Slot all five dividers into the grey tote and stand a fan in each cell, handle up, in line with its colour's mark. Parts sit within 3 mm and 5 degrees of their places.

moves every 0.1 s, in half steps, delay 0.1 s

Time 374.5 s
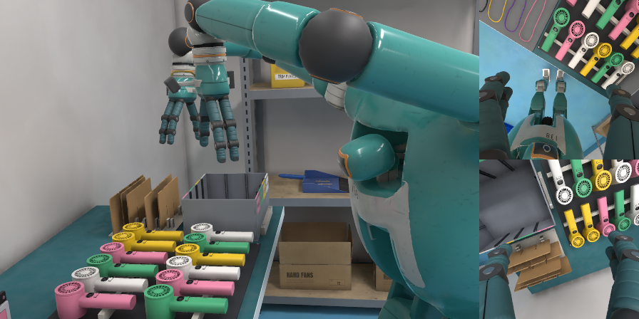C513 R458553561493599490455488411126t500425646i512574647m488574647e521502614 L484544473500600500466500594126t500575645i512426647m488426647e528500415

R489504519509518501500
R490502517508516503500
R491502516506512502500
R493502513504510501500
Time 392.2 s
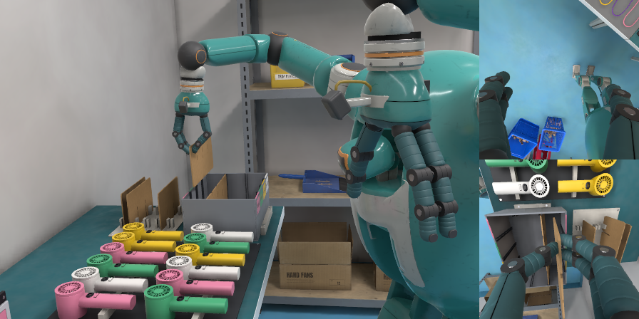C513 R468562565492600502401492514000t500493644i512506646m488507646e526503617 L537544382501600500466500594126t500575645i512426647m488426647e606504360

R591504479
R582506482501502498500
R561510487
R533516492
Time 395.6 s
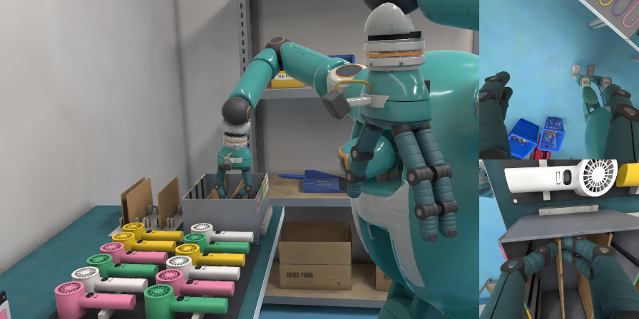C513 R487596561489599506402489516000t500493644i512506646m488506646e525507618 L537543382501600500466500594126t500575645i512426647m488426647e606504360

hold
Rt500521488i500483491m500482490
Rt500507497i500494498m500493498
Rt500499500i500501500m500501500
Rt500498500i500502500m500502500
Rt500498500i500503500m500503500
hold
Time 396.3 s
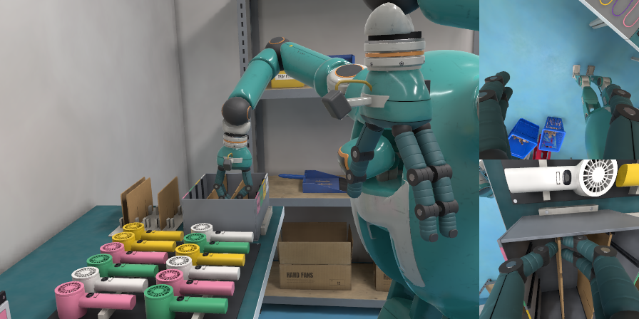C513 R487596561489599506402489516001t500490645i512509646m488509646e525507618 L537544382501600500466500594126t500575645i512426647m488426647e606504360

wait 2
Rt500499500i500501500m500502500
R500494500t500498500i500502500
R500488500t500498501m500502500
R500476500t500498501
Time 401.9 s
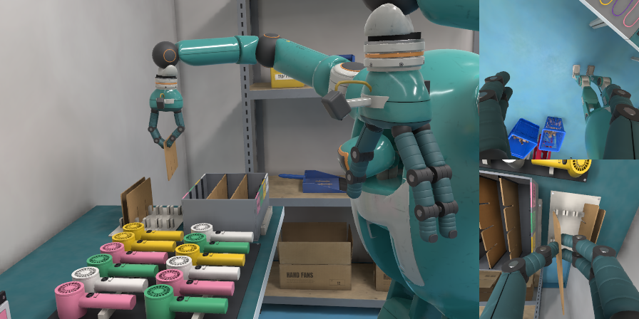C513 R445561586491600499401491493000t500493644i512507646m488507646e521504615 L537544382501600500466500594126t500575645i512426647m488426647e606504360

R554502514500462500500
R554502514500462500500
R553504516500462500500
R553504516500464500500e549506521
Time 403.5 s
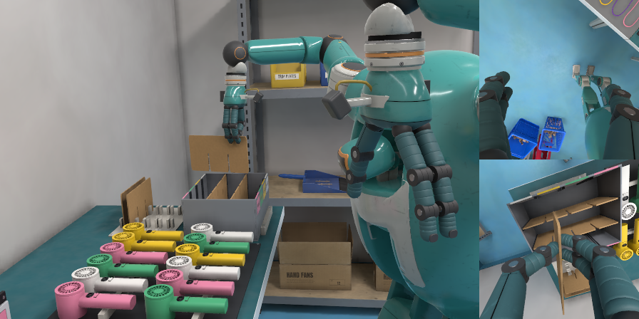C513 R492563600495600492467490406000t500493644i512507646m488507646e568508627 L537544382501600500466500594126t500575645i512426647m488426647e606504360

R543504512500468500500
R529510508500478500500
R515516503498490499500
R504512501
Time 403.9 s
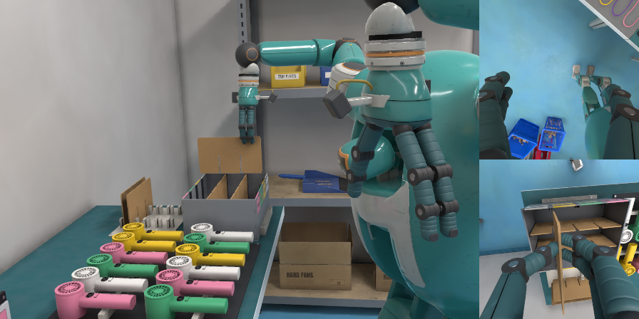C513 R499565601496599491484490402000t500493644i512507646m488507646e575510626 L538543382501600500466500594126t500575645i512426647m488426647e606504360

R500504500500500500500
hold
R500500500
R502502501t500527483
R503506507499500502500
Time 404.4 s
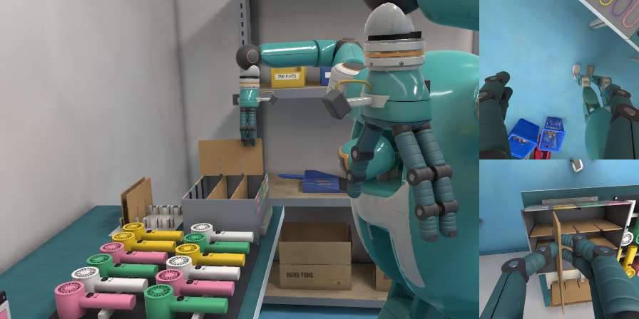C513 R499565602496599491484490402000t500493644i512507646m488507646e575510626 L538544382501600500466500594126t500575645i512426647m488426647e606504360

R503510510498498503500
R503510507
R502508501
R500510500
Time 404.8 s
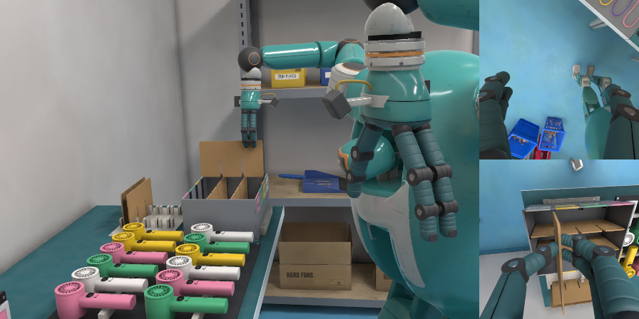C513 R500567603494599489485489402000t500493644i512507646m488507646e577511626 L538543382501600500466500594126t500575645i512426647m488426647e606504360

R500516500
R500520500
R500522500
R500516500
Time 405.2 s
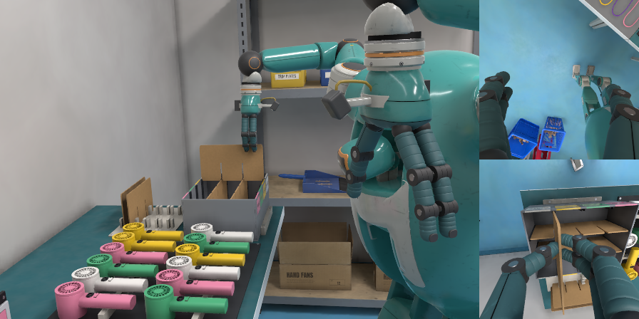C513 R500570603494599489485489402000t500493644i512507646m488507646e577510626 L537544382501600500466500594126t500575645i512426647m488426647e606504360

hold
hold
hold
R500510500
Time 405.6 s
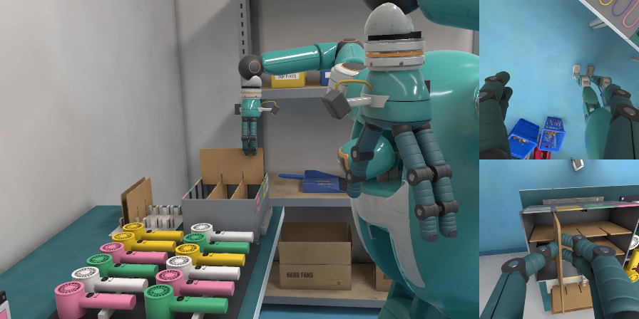C513 R500572603495599490485489402000t500493644i512507646m488507646e577510626 L537544382501600500466500594126t500575645i512426647m488426647e606504360

R500524500e499508502
R500536500
R500546500i500477486
R500554500e487482498
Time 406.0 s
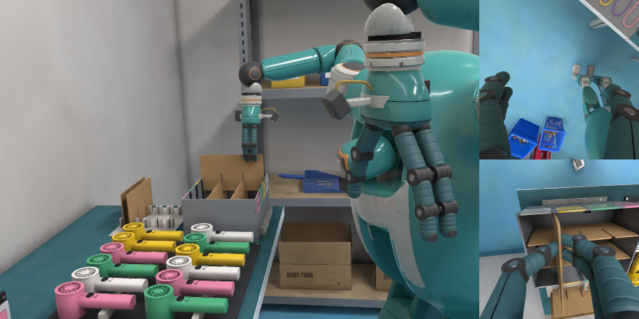C513 R500580603495599489485489402000t500493644i512507646m488507646e576511626 L537544382501600500466500594126t500575645i512426647m488426647e606504360

R500558500e481478499
R502558501
R500552503e477488501
R499538502e478484499
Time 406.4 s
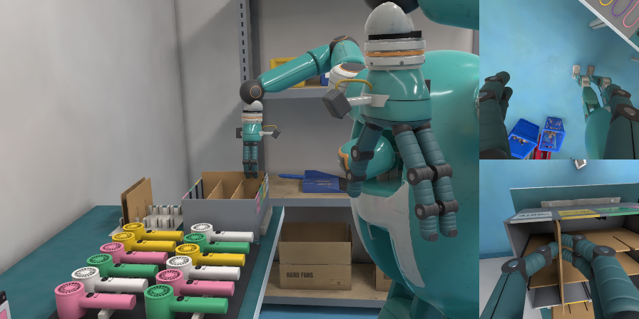C513 R500593603495599489485489402000t500493644i512507646m488507646e571507626 L537543382501600500466500594126t500575645i512426647m488426647e606504360

R500524500e484488498
Re491494499
R500502500
hold
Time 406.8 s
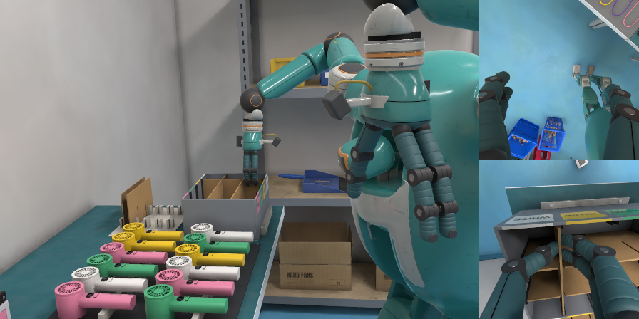C513 R500596603495599489484489402000t500493644i512507646m488507646e569506626 L537543382501600500466500594126t500575645i512426647m488426647e606504360

hold
Rt500521488i500482490m500481490
Rt500507497i500494497m500493497
Rt500499500i500501500m500501500
Rt500498500i500502500m500502500
Rt500497500i500503500m500503500
hold
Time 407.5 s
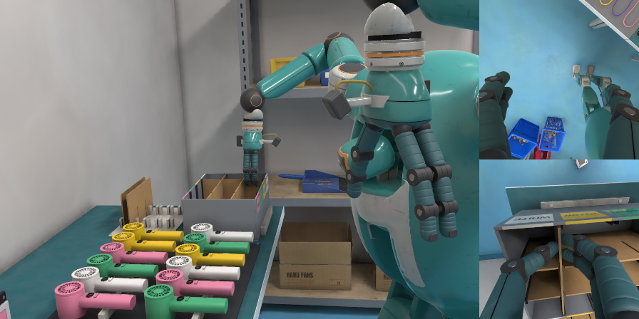C513 R500596603494599489485489402001t500491645i512509646m488509647e569506626 L537544382501600500466500594126t500575645i512426647m488426647e606504360

hold
Rt500498500m500502500
Ri500501500
R500496500t500498500
R500488500i500501500m500501500
R500478500
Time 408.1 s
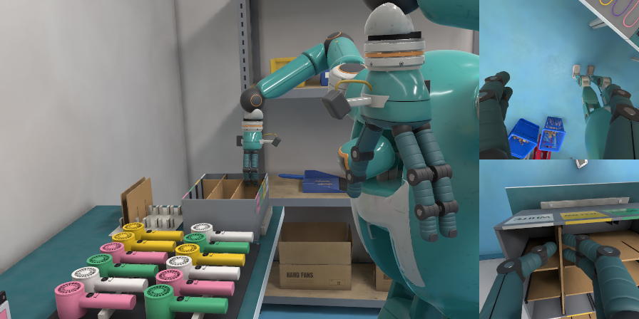C513 R500596603494599489485489402006t500488645i512511646m488512647e569506626 L537544382501600500466500594126t500575645i512426647m488426647e606504360

R498466499
R485446497501508498500
R469436492502518497500
R452454488501526496500e459500502
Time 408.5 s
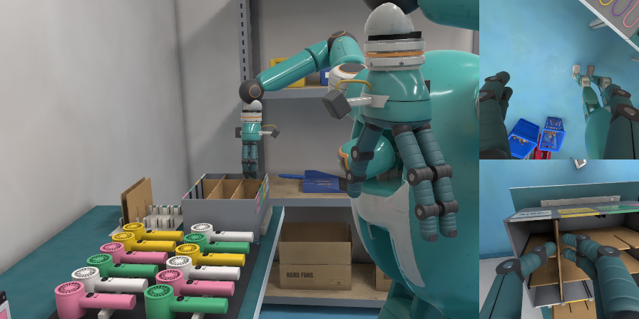C513 R497586602495599490480489403007t500487645i512512646m488512647e570504626 L538543382501600500466500594126t500575645i512426647m488426647e606504360

R441480482501532496500e436502503
R435494480504536495500e426498501
R434494482504536495500
R436496483504534495500
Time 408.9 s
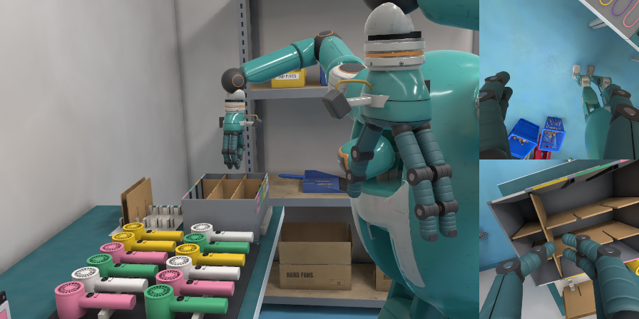C513 R485581598496600493456492410007t500487645i512512646m488512647e554504626 L537543382500600500466500594126t500575645i512426647m488426647e606504360

R436496483504536495500
R436496483504536495500
R434494482502536497500
R435494480502536497500
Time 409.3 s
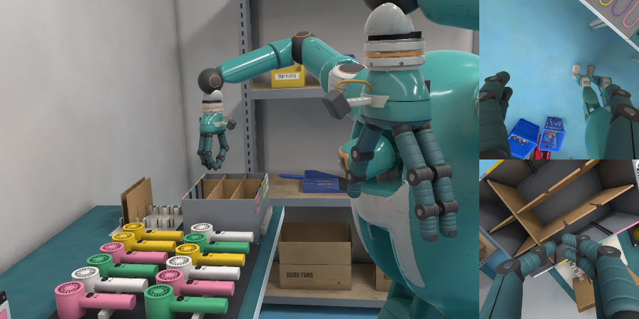C513 R470580594499600495434496425007t500487645i512512646m488512647e538504623 L537544382501600500466500594126t500575645i512426647m488426647e606504360

R437496482504536495500
R436496483504534495500
R436494483502534497500
R436494483504536495500
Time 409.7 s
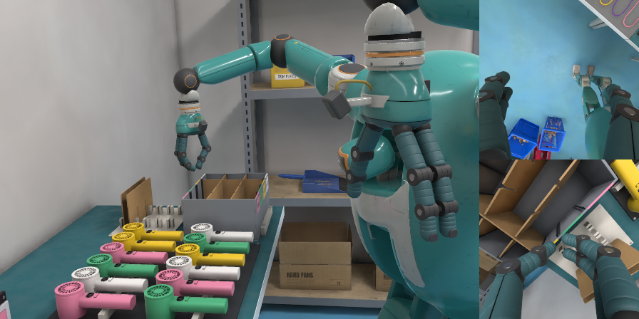C513 R456579590502600497416500446007t500487645i512512646m488512647e523506616 L537544382501600500466500594126t500575645i512426647m488426647e606504360

R436494483505536496500
R435496480504534498500
R437496482502534497500e438506453
R436494483504536495500
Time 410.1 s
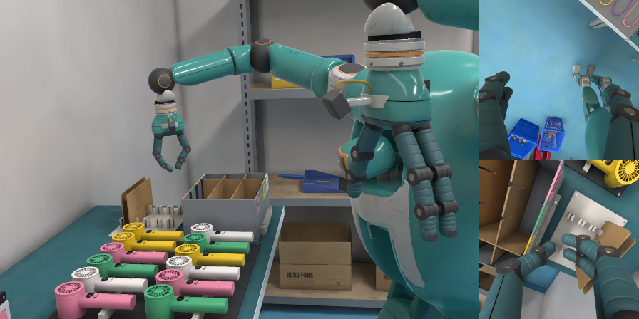C513 R444578586505600498405504468007t500487645i512512646m488512647e512508610 L537544382501600500466500594126t500575645i512426647m488426647e606504360

R434492482504536495500
R436494483504534495500
R436496483504534498500
R439502486504532498500
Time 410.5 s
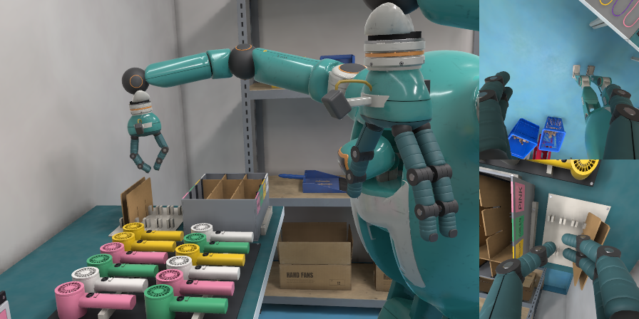C513 R428576582510600498400510498007t500487645i512512646m488512647e495512592 L537543382501600500466500594126t500575645i512426647m488426647e606504360

R449510488504528498500
R469518492503518500500
R490522497
R499516502
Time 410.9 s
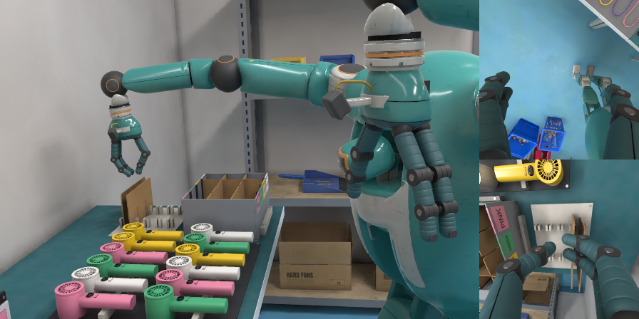C513 R419579579511599498402511515007t500487645i512512646m488512647e488518581 L537544382501600500466500594126t500575645i512426647m488426647e606504360

R500504503500500500500
hold
hold
hold
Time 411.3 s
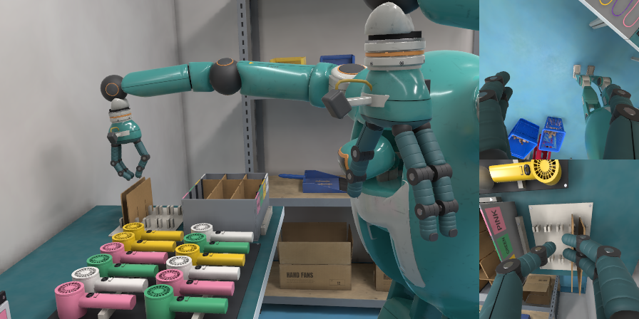C513 R419580579511599498402511515007t500487645i512512646m488512647e487519581 L537544382501600500466500594126t500575645i512426647m488426647e606504360

B503495500
B507487500
B510480500
B512477500
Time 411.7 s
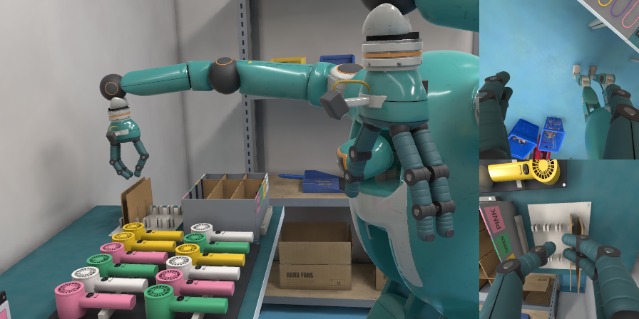C513 R416580581511599498402511515008t500487645i512512646m488512647e483519584 L535544384500600500466500594126t500575645i512426647m488426647e602504364

B510480500
B506488500
hold
hold
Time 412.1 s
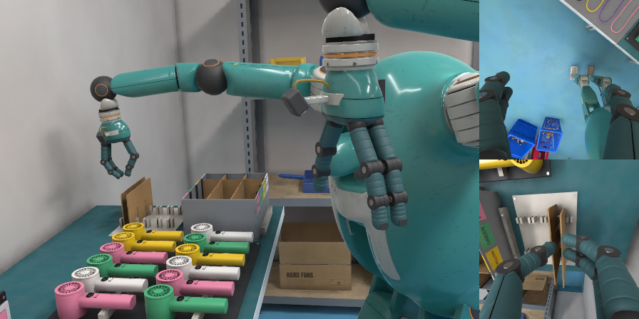C513 R409581588511599498402512515008t500487645i512512646m488512647e478519589 L528543391501600500466500594126t500575645i512426647m488426647e597504369

R502498497
hold
hold
hold
